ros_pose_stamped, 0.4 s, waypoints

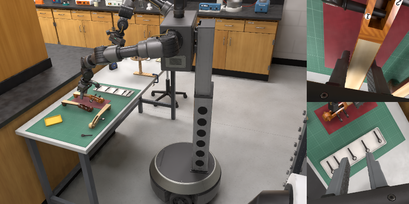R 508 -47 1107, 38 19 -90, 83 -51 24, 27. L 707 100 839, 35 -8 -93, 18 98 -1, 27. Base. Camera -164 1629 1759, 20 -84 -51, -98 -21 -4
right_pose: {position: {x: 0.5078, y: -0.0473, z: 1.1069}, orientation: {x: 0.841, y: 0.496, z: 0.218, w: 0.015}}
right_gripper: {position: 0.0272}
left_pose: {position: {x: 0.7067, y: 0.1000, z: 0.8386}, orientation: {x: 0.089, y: 0.979, z: -0.024, w: 0.180}}
left_gripper: {position: 0.0272}
base: {forward: 0.0000, left: 0.0000, turn_left: 0.000}

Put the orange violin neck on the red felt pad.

right_pose: {position: {x: 0.5076, y: -0.0472, z: 1.1070}, orientation: {x: 0.841, y: 0.496, z: 0.218, w: 0.015}}
left_pose: {position: {x: 0.7058, y: 0.0992, z: 0.8288}, orientation: {x: 0.089, y: 0.980, z: -0.020, w: 0.179}}
left_gripper: {position: 0.0000}
